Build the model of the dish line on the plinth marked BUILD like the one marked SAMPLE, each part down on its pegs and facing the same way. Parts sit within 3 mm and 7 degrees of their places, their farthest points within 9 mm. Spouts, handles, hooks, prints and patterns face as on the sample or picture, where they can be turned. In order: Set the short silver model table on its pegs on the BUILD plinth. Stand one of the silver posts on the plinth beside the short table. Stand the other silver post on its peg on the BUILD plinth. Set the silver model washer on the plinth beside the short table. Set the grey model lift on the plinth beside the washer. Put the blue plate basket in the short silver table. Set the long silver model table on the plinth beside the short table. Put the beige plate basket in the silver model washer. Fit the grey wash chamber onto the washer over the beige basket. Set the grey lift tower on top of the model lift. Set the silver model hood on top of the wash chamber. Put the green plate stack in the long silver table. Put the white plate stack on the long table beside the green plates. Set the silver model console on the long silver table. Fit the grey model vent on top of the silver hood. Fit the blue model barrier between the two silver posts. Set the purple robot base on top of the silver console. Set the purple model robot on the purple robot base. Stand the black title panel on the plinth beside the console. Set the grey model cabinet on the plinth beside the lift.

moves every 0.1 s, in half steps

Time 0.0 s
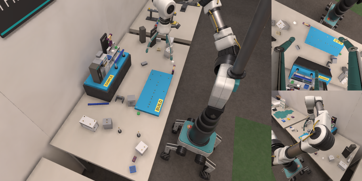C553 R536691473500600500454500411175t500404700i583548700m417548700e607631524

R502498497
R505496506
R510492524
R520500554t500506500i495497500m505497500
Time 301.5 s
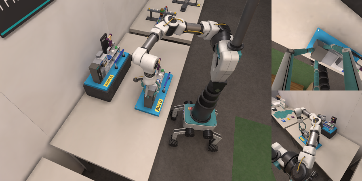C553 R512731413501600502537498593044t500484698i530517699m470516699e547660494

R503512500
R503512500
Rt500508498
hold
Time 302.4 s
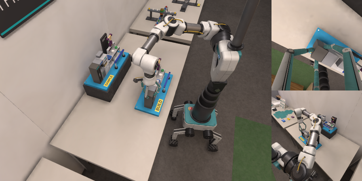C553 R512732413501600502537498593047t500483698i532517699m468517699e547660494

R504480498t500498500i501501500m499501500
R504458498t500498500i501501500m499501500
R508426496t500492500i504503500m496503500
R519400491t500480501i509506500m491506500
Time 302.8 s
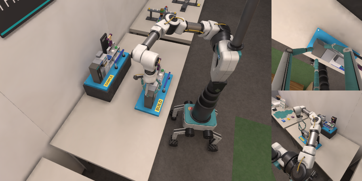C553 R513724413501600502537498593057t500476698i535519699m465519699e548657494

R543386481t500478501i510507500m490507500
R570390471t500485501i506504500m495504500
R593422463i501501500m500501500e526446481
R601456459i497499500m503499500
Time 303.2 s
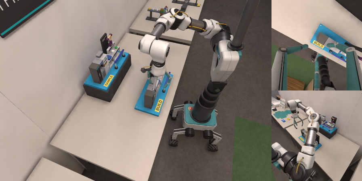C553 R525706408500600502537498593081t500457699i542524699m458524699e553647491

R586484466t500499500i496498500m503498500
R563494474i496498500m503498500
R535498486
hold
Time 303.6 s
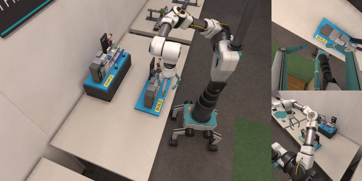C553 R535705404500600502537498593076t500456699i538522699m461522699e555643489

hold
hold
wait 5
R507494517
R514492539t500503500i498498500m502499500
